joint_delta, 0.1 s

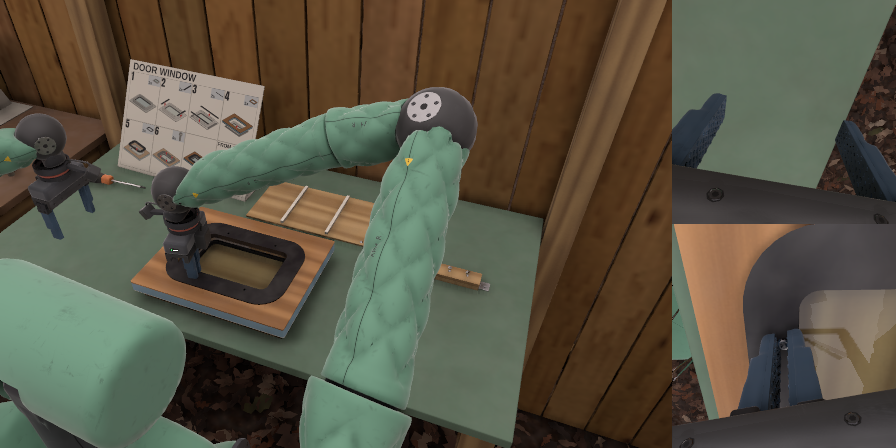R joints 123 15 -115 115 -65 65 -2, 584 110 67, -1 0 -100, 100 -1 -1, 8. L joints 112 70 -99 118 -79 96 -54, 642 396 121, 0 0 -100, -98 22 0, 88. Torso joints 490. Base. Camera -175 -299 870, 76 11 -64, 14 -99 1

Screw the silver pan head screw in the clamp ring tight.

R531485469501521469732492 L501500500500501501500500 B500500500
